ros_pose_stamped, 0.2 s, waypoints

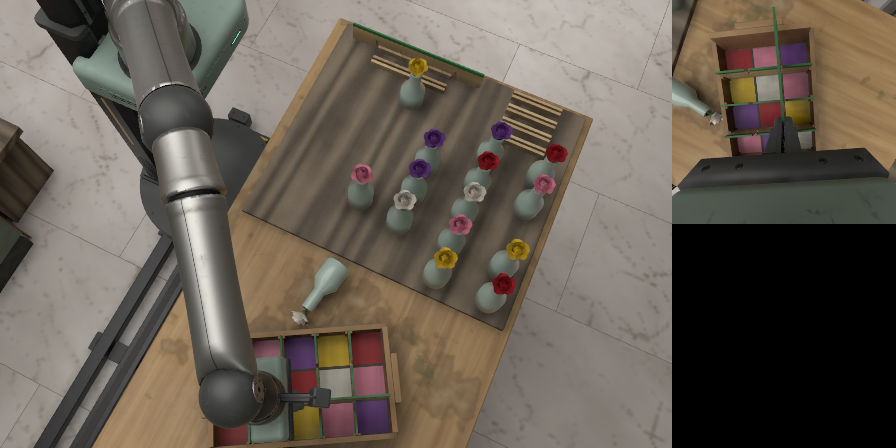R 583 -491 963, 25 14 -96, 48 -88 0, 2. Base. Camera 665 -517 1946, -14 30 -94, 91 42 0
pose: {position: {x: 0.5825, y: -0.4909, z: 0.9633}, orientation: {x: -0.958, y: -0.247, z: -0.138, w: 0.036}}
gripper: {position: 0.0019}
base: {forward: 0.0000, left: 0.0000, turn_left: 0.000}

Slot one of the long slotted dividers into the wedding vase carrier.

pose: {position: {x: 0.5825, y: -0.4909, z: 0.9503}, orientation: {x: -0.959, y: -0.247, z: -0.138, w: 0.037}}
gripper: {position: 0.0000}
base: {forward: 0.0000, left: -0.0001, turn_left: 0.000}
